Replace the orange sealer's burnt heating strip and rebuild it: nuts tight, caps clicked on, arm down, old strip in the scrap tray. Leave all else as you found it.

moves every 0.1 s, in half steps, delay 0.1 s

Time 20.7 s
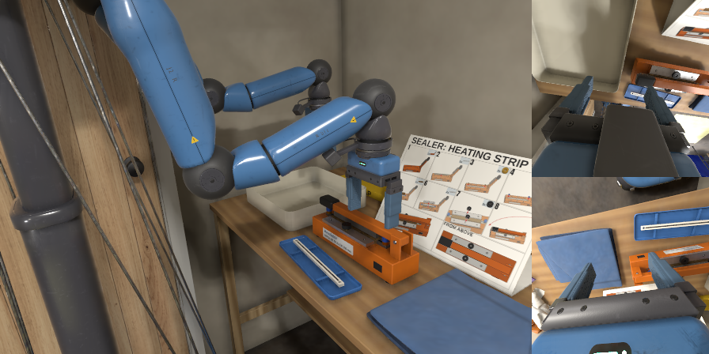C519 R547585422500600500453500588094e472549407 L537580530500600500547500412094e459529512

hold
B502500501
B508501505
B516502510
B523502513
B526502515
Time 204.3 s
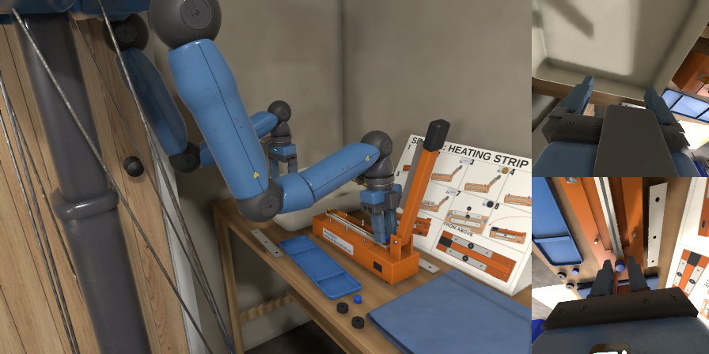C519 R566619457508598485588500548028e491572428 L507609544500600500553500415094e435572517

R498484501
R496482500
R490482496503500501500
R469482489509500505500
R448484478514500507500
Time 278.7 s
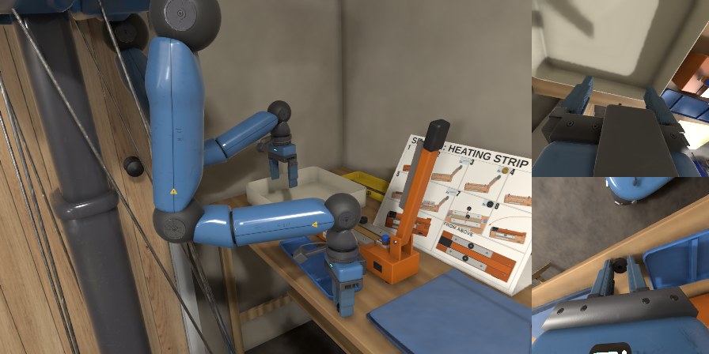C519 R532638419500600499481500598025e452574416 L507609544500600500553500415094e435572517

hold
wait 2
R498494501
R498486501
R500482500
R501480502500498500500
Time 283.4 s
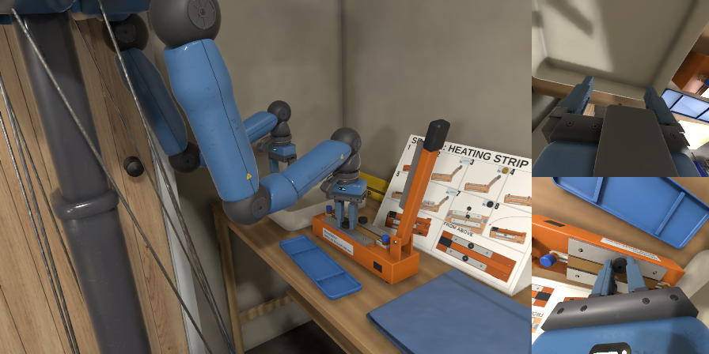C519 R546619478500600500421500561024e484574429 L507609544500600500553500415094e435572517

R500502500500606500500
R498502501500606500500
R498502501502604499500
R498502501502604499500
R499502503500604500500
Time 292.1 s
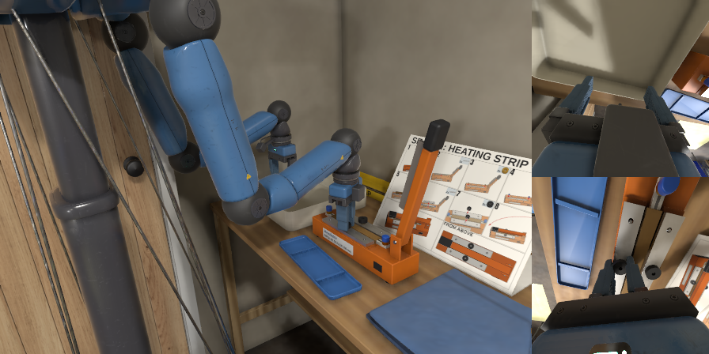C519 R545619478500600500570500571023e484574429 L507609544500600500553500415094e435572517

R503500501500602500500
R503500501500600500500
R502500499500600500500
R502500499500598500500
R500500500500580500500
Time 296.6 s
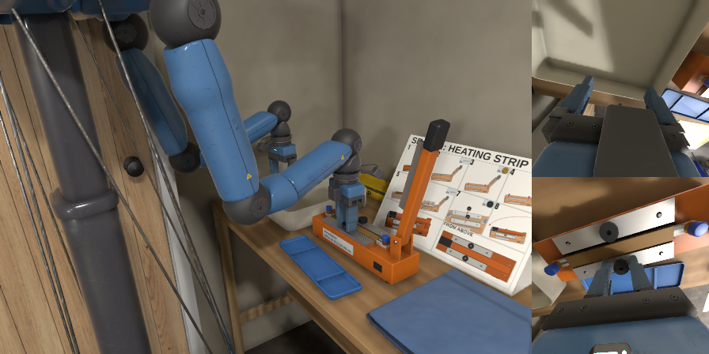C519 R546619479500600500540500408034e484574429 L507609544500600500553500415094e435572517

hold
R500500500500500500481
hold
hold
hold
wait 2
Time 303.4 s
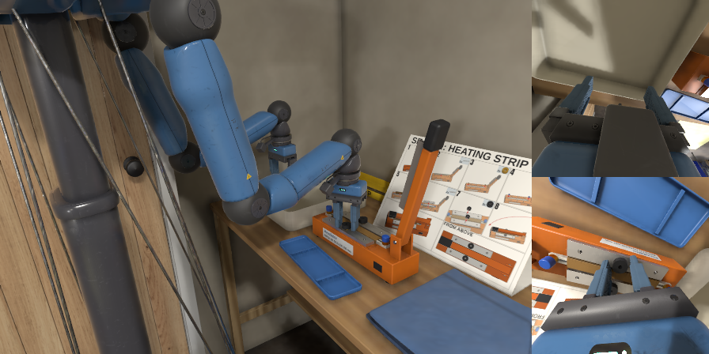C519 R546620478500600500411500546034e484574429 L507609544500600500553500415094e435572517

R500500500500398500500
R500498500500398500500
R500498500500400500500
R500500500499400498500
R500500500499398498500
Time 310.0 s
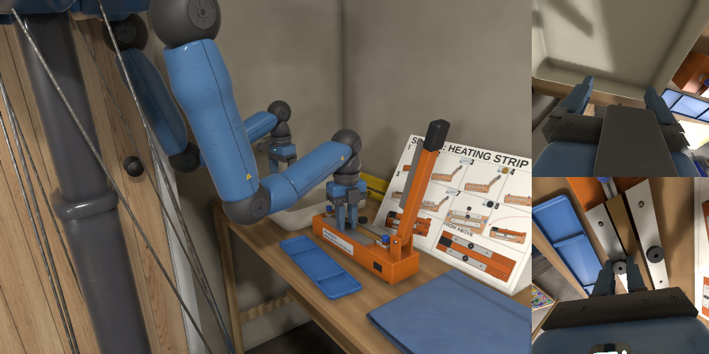C519 R545620478499600500596500527023e484574429 L507609544500600500553500415094e435572517

R501498502500526500500
R501498502499550498500
R501498502499576498500
R503498501500592500500
R502500499500582500490
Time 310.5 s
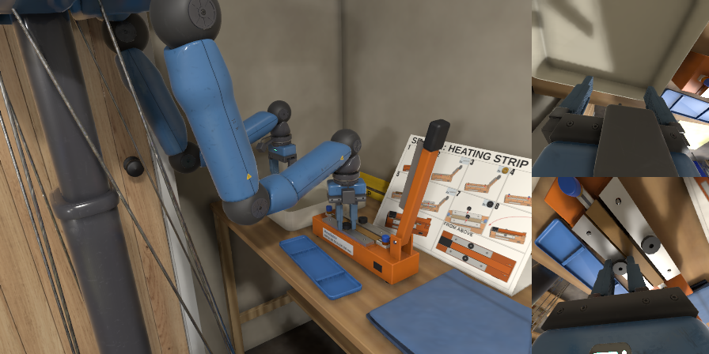C519 R545620479500600500599500487025e484574429 L507609544500600500553500415094e435572517

R500500500500562500500
R499500498500536500500
hold
hold
hold
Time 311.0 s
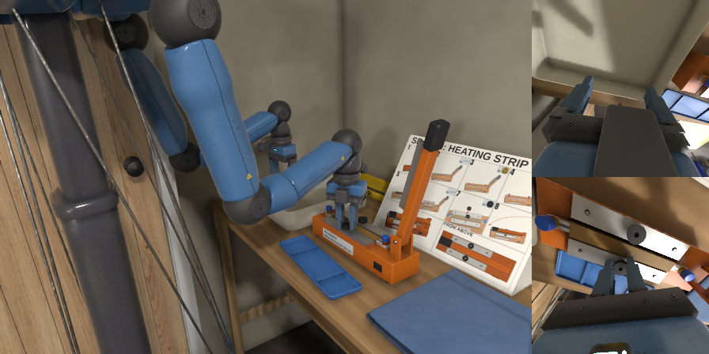C519 R546620479500600500587500451024e484574429 L507609544500600500553500415094e435572517

hold
R499500498500508500500
R499500498500518500500
R500500500500522500500
R500500500500522500500
R500500500500516500500
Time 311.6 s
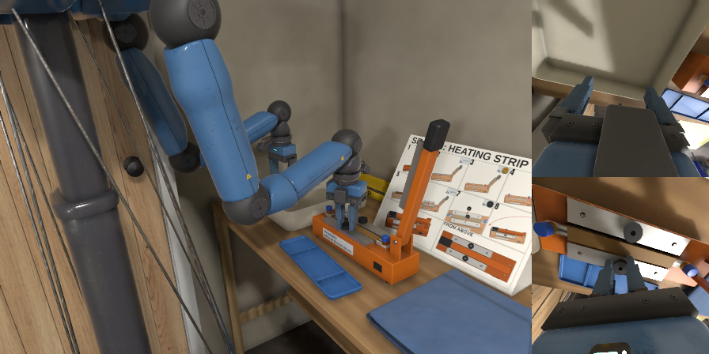C519 R546620478500600500582500443023e484574429 L507609544500600500553500415094e435572517

hold
hold
R500500500500504500515
R500500500500504500511
hold
hold
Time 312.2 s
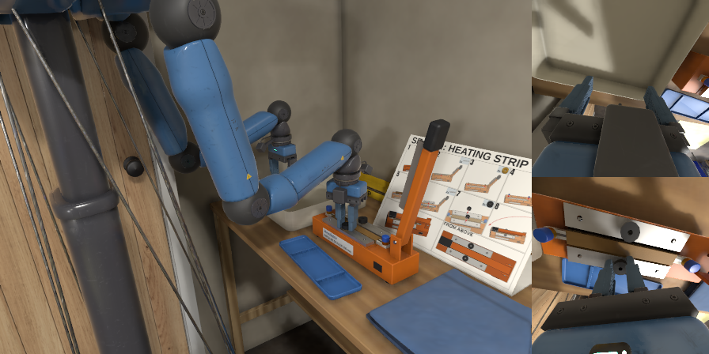C519 R546620478500600500579500438026e484574429 L507609544500600500553500415094e435572517

R500498500
R500490500
R500482500
R500474500
R497468499502500499522
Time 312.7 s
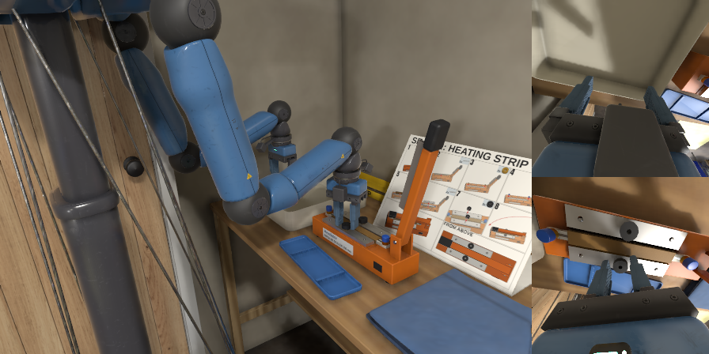C519 R546618478500600500578500437034e485574429 L507609544500600500553500415094e435572517

R498470496509498501500
R499474492518496501500
R498466484533494502500
R497452477546490503500
R496442474555488501500
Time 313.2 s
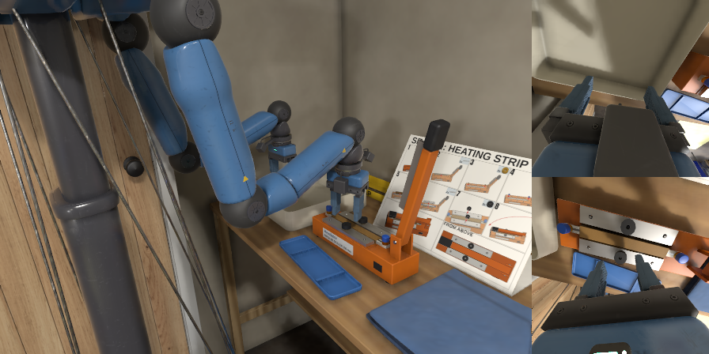C519 R545610477499599515579510440056e482575425 L507609544500600500553500415094e435572517

R496438474557486502500
R496436474558486504500
R499434470559486502500
R504436462559490495500
R509438453557494492500
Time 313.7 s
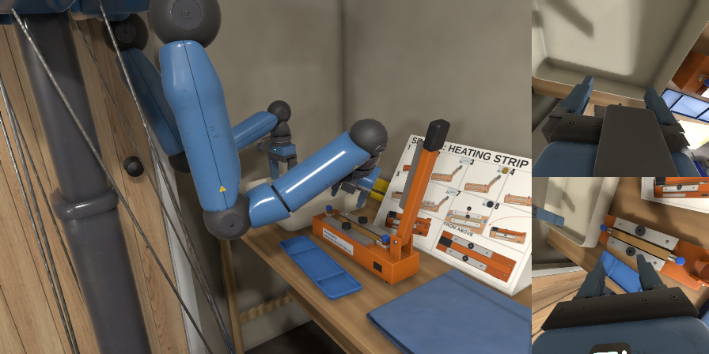C519 R544592469492577563585538464056e476576418 L507609544500600500553500415094e435572517

R514440445557498487500
R519440436558500483500
R522440433558502483500
R522440433558502483500
R523442430557500481500
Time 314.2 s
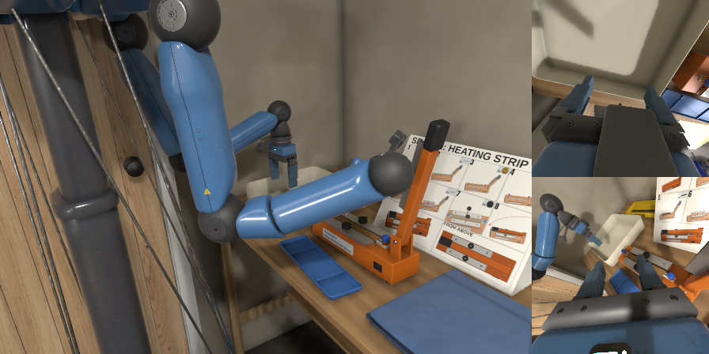C519 R548575453498534594591539487056e474576415 L507609544500600500553500415094e435572517

R528444426557502481500
R541450421556508477500
R554456415551516472500
R565462417547520472500
R574466427543520474500
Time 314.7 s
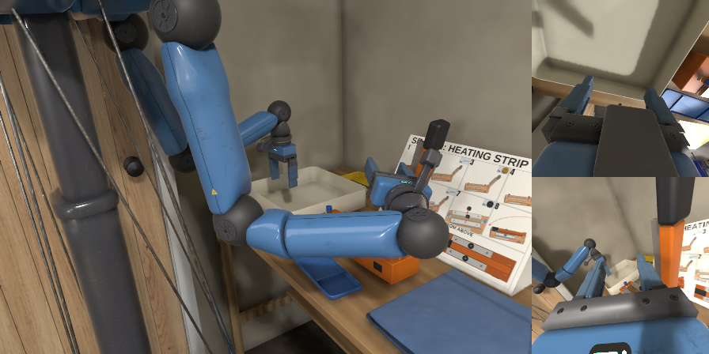C519 R558561432506482598598521498056e483575410 L507609544500600500553500415094e435572517

R578466457537516485500
R576466490532510498500
R559474512521504504500
R538482519511502506500
R519490514
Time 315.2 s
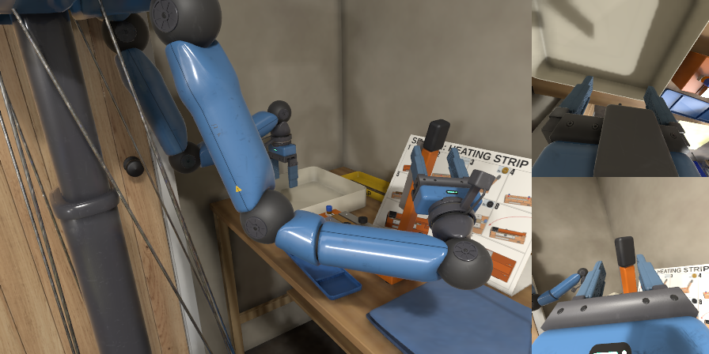C519 R577552423514452586599512491056e496571405 L507609544500600500553500415094e435572517

hold
R500500500501500502500
hold
hold
hold
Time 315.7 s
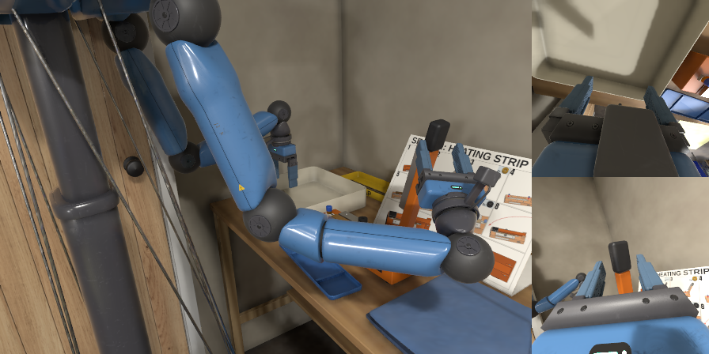C519 R579551424516450585598515491056e497571405 L507609544500600500553500415094e435572517

R502498506
R502494510
R502490516
R503488523
R503488523
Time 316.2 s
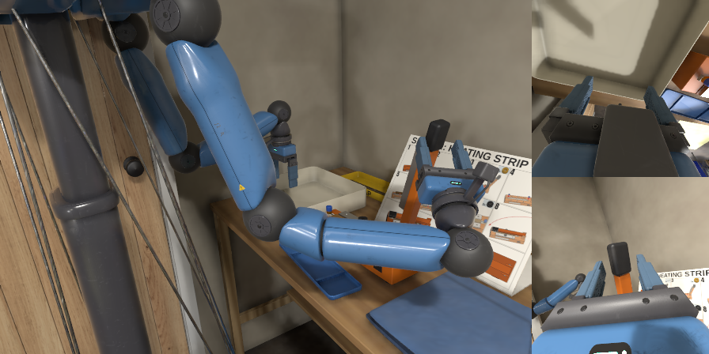C519 R580549427516450585598515491056e496571406 L507609544500600500553500415094e435572517

R501490519
R502492514
R501494508
hold
hold
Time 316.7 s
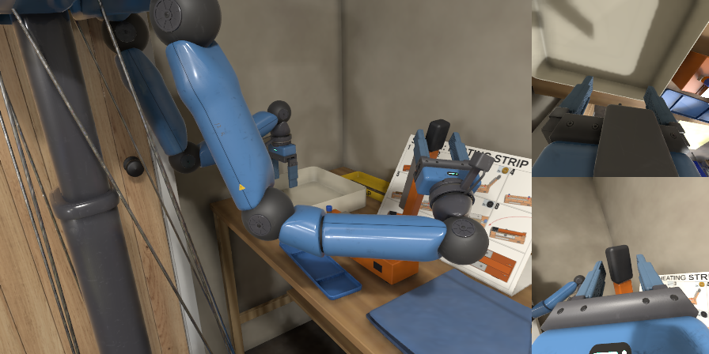C519 R580547431516450585598515491056e496571407 L507609544500600500553500415094e435572517

R500500500500500500496
hold
hold
R500500500500500500496
R499500498500500500496
R499498498500500500496
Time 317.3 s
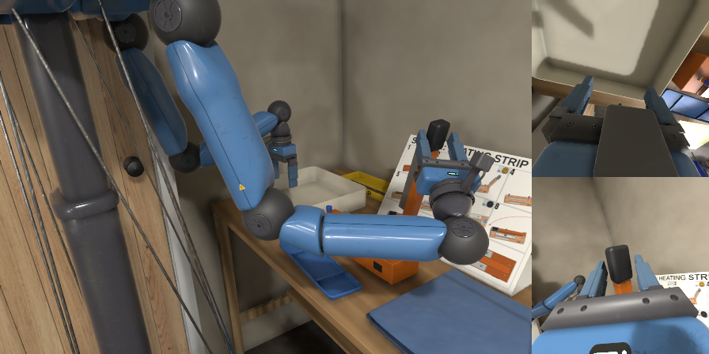C519 R580548431516450585598515491048e496571407 L507609544500600500553500415094e435572517

R500498500500500500496
R500500500500500500496
hold
R502500499500500500496
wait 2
R496498510495500498500
R486494525489500494500
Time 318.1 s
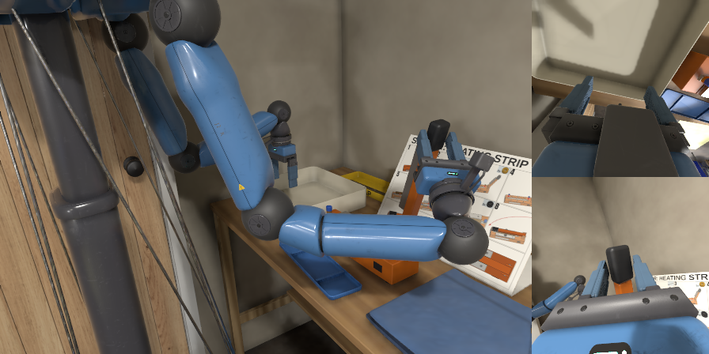C519 R580547431516450585598515491044e496571407 L507609544500600500553500415094e435572517

R476492547480500489500
R466492566472500485500
R460496577469500482500
R459502579468500481500
R459508579466500481500
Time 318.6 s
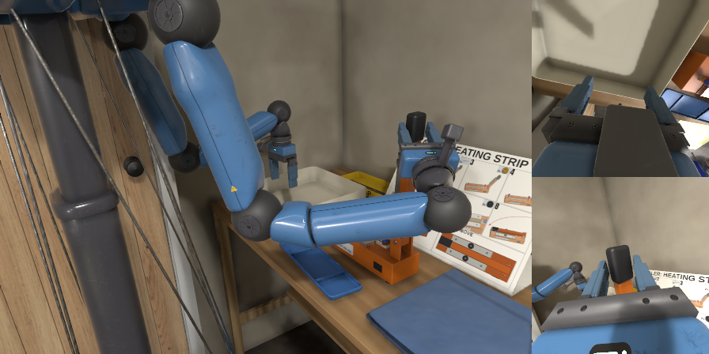C519 R573545445511467594599502489044e490573411 L507609543500600500553500415094e435572517

R460514577466498481500
R460520577467498483500
R462526576467500483500
R461534574466500481500
R462540572467500483500
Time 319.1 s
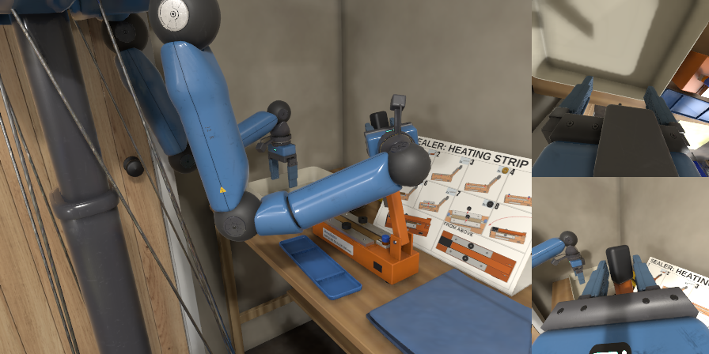C519 R561549466508496600598481491044e481575415 L507609544500600500553500415094e435572517

R465544568467498483500
R466550566467498483500
R469556562467498483500
R470560560467500483500
R473564554467500483500
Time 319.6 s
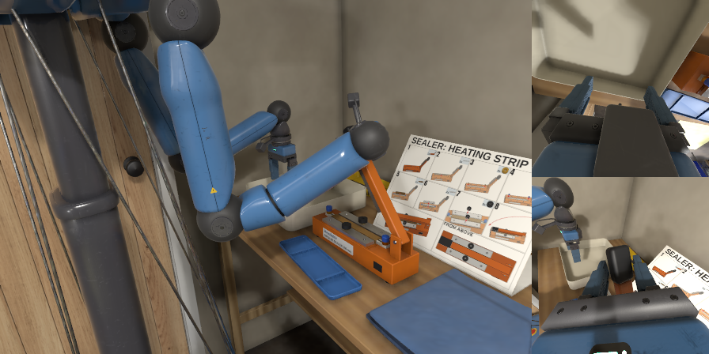C519 R551561484510526596593463501044e472576417 L507609544500600500553500415094e435572517

R476568551467500483500
R478574546467500483500
R481576543467500483500
R483580537467500483500
R485582532468500485500
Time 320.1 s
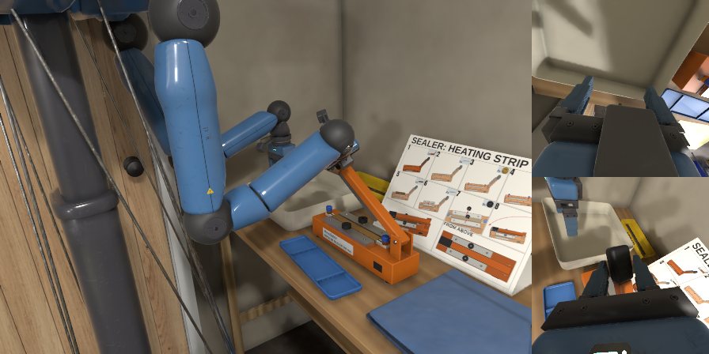C519 R544580498517553583585450514044e467576415 L507609544500600500553500415094e435572517

R487586527468500485500
R492586523468500485500
R494582518470500484500
R498574512473500487500
R500560506478500489500
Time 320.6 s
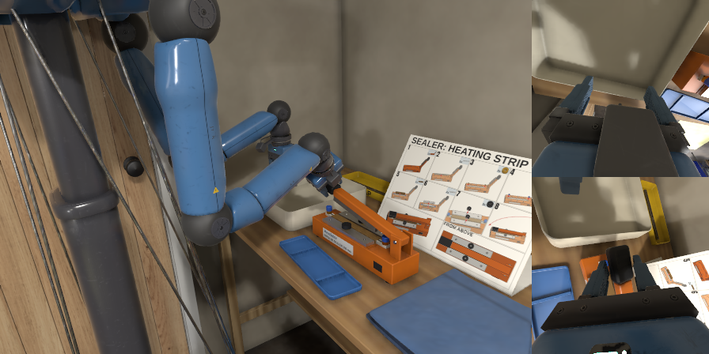C519 R540602505528572564576443531044e466576414 L507609544500600500553500415094e435572517

R502546504484500492500
R502530504490500496500
R503516503495500498500
R503508501
hold
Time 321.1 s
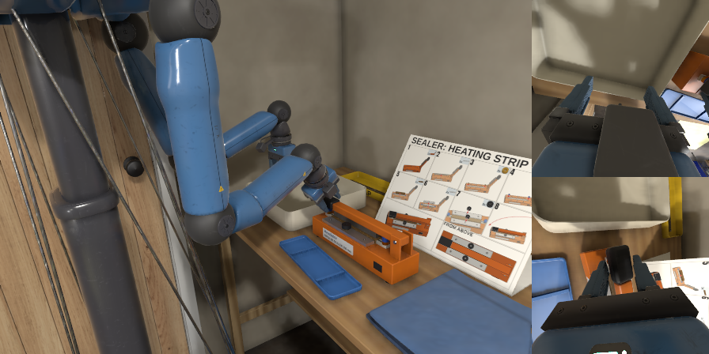C519 R539613506533578553572442539044e468576415 L507609543500600500553500415094e435572517

hold
R503504501498500501514
R503504501498500501510
hold
R502504504500500500500
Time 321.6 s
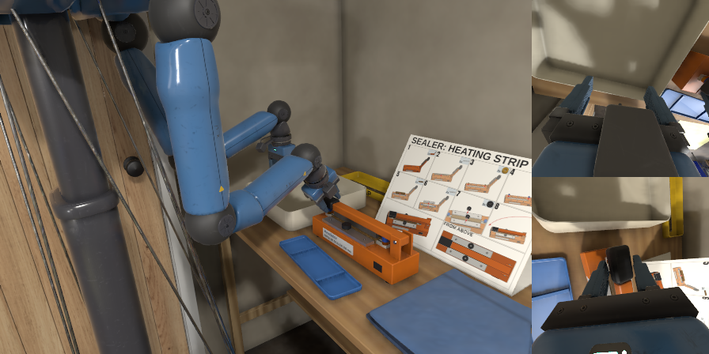C519 R539613506533578553572443539044e468576415 L507609544500600500553500415094e435572517

hold
hold
R498496494
R494488490
R492482486
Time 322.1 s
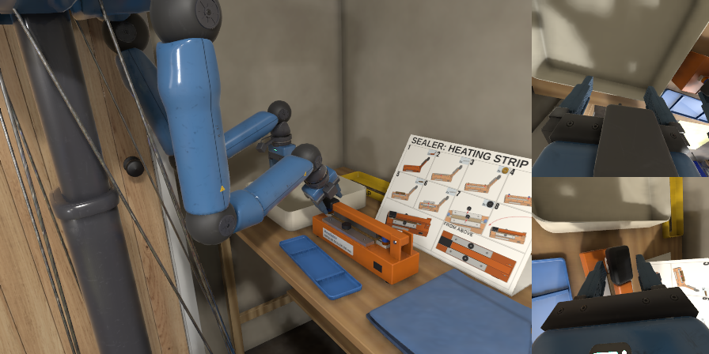C519 R539613506533578553572443539054e468576415 L507609544500600500553500415094e435572517

R492478486
R488470481
R480456472
R476444462
R475440460
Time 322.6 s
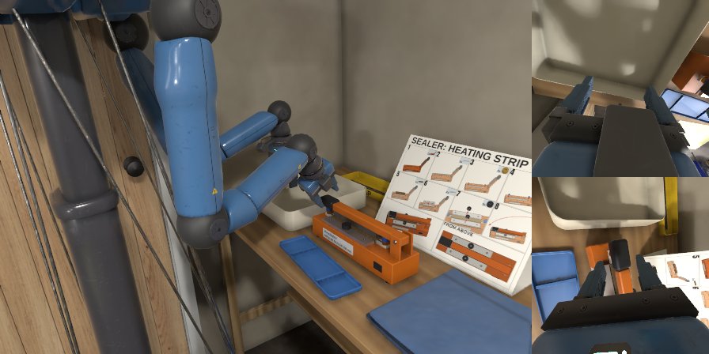C519 R536604499533578553572443539054e464576411 L507609544500600500553500415094e435572517

R477450466
R484466476
R493480488
hold
hold
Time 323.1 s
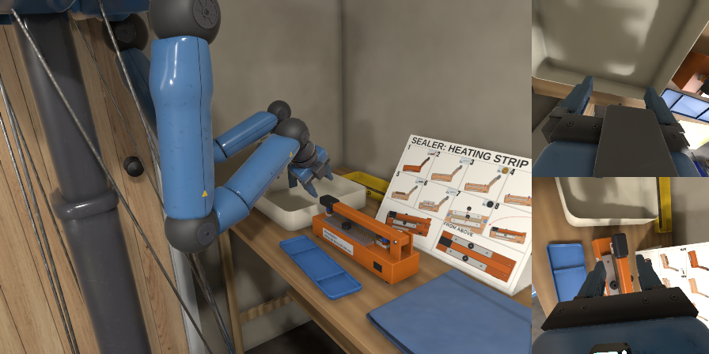C519 R531594493533578553572443539054e460575407 L507609544500600500553500415094e435572517

hold
hold
hold
hold
hold
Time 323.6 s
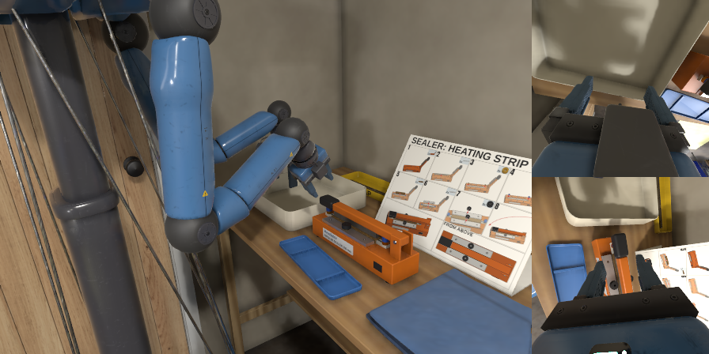C519 R531594493533578553572443539054e460575407 L507609544500600500553500415094e435572517

hold
hold
hold
hold
hold
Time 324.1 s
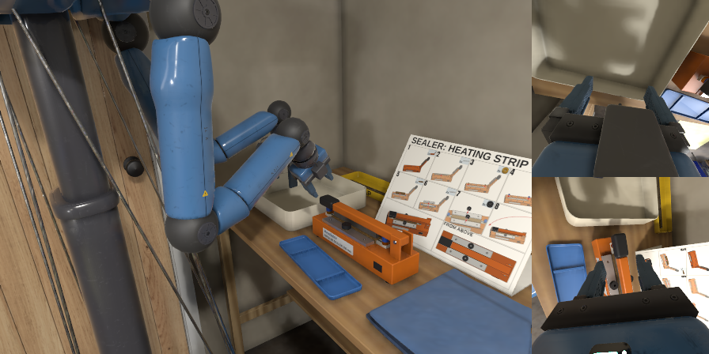C519 R531594493533578553572443539054e460575407 L507609544500600500553500415094e435572517

done
